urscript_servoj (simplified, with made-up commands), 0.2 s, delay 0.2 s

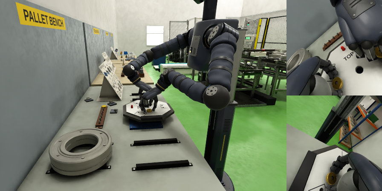R joints 66 11 -88 75 104 -91 -106, 408 11 81, 0 0 -100, -98 20 0, 36, tips 15 21 124, 24 72 126, 6 72 126, -10 40 66, -22 39 59. L joints 26 47 -63 131 9 -85 71, 405 151 81, 1 0 -100, -100 -1 -1, 35, tips 15 -22 124, 24 -72 125, 6 -72 125, -10 -40 66, -21 -39 60. Torso joints 811. Base. Camera 496 1029 463, -6 -94 -32, -100 7 0
right: servoj([1.1566, 0.1843, -1.5421, 1.3029, 1.8196, -1.5855, -1.8464])
right: rq_move(159)
right: set_thumb([0.015, 0.021, 0.124])
right: set_index([0.024, 0.072, 0.126])
right: set_middle([0.006, 0.072, 0.126])
right: set_ring([-0.010, 0.040, 0.066])
right: set_little([-0.022, 0.039, 0.059])
left: servoj([0.4612, 0.8161, -1.0926, 2.2932, 0.1613, -1.4786, 1.2406])
left: rq_move(161)
left: set_thumb([0.015, -0.022, 0.124])
left: set_index([0.024, -0.072, 0.125])
left: set_middle([0.006, -0.072, 0.125])
left: set_ring([-0.010, -0.040, 0.066])
left: set_little([-0.021, -0.039, 0.060])
set_torso([0.811])
set_base([0.000, 0.000, 0.0000])

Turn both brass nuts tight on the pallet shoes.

right: servoj([1.1584, 0.1839, -1.5445, 1.3072, 1.8137, -1.5831, -1.8410])
right: rq_move(228)
right: set_thumb([0.015, 0.026, 0.124])
right: set_index([0.024, 0.063, 0.125])
right: set_middle([0.006, 0.065, 0.125])
right: set_little([-0.021, 0.039, 0.060])
left: servoj([0.4638, 0.8130, -1.0950, 2.2936, 0.1628, -1.4835, 1.2363])
left: rq_move(191)
left: set_thumb([0.015, -0.027, 0.124])
left: set_index([0.024, -0.065, 0.125])
left: set_middle([0.006, -0.065, 0.125])
left: set_ring([-0.010, -0.040, 0.065])
left: set_little([-0.021, -0.039, 0.059])
set_base([0.000, 0.000, -0.0002])
